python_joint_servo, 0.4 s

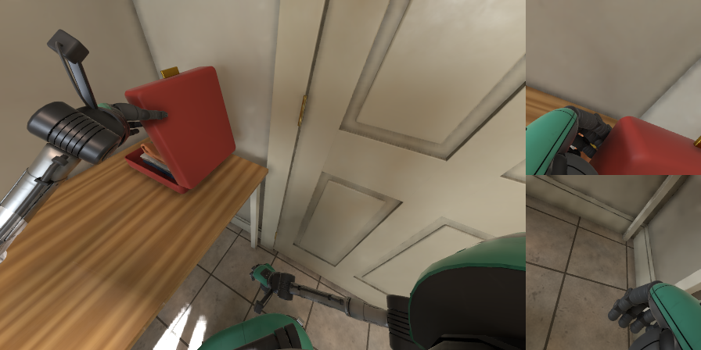R joints 10 25 -56 67 -4 -19 44, 312 -102 431, -12 4 -99, 92 39 -9, 59, tips 15 10 124, 21 84 126, 4 84 125, -13 85 121, -27 86 109. L joints 51 34 -39 122 7 -84 131, 601 109 1070, 73 -56 -39, -56 -82 12, 60, tips 16 -10 124, 21 -84 126, 4 -84 126, -12 -85 122, -28 -87 109. Torso joints 227. Base. Head -17 38. Camera 145 -26 1279, 66 -23 -72, -29 -96 4
right.servo_j([0.171, 0.428, -0.975, 1.173, -0.064, -0.339, 0.761])
right.gripper.move(0.059)
right.move_thumb(0.015, 0.010, 0.124)
right.move_index(0.021, 0.084, 0.126)
right.move_middle(0.004, 0.084, 0.125)
right.move_ring(-0.013, 0.085, 0.121)
right.move_little(-0.027, 0.086, 0.109)
left.servo_j([0.896, 0.601, -0.679, 2.132, 0.114, -1.459, 2.286])
left.gripper.move(0.060)
left.move_thumb(0.016, -0.010, 0.124)
left.move_index(0.021, -0.084, 0.126)
left.move_middle(0.004, -0.084, 0.126)
left.move_ring(-0.012, -0.085, 0.122)
left.move_little(-0.028, -0.087, 0.109)
torso.move(0.227)
base.move(0.000, 0.000, 0.000)
head.move(-0.301, 0.660)

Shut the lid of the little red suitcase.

right.gripper.move(0.060)
right.move_thumb(0.015, 0.009, 0.124)
right.move_little(-0.027, 0.087, 0.109)
left.servo_j([0.859, 0.592, -0.549, 2.013, 0.260, -1.364, 2.321])
left.gripper.move(0.059)
left.move_thumb(0.015, -0.011, 0.125)
left.move_index(0.021, -0.085, 0.126)
head.move(-0.298, 0.661)
